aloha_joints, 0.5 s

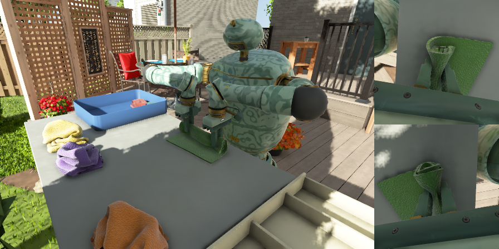R joints 112 26 -90 121 -118 110 146, 413 -65 836, -8 -2 -100, -100 -6 8, 15. L joints 118 35 -97 127 131 -101 34, 412 107 836, -8 -1 -100, 100 4 -8, 17. Torso joints 151. Base. Camera 975 620 1232, -58 -72 -39, -78 62 1
[2.064, 0.611, -1.687, 2.208, 2.292, -1.757, 0.591, 0.16, 1.949, 0.447, -1.566, 2.113, -2.061, 1.929, 2.554, 0.14, 0.151, 0.000, 0.000, 0.000]

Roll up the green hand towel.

[2.043, 0.581, -1.710, 1.952, 2.634, -1.870, 0.397, 0.09, 1.916, 0.411, -1.564, 1.847, -1.846, 2.015, 2.300, 0.09, 0.151, 0.000, 0.000, 0.000]
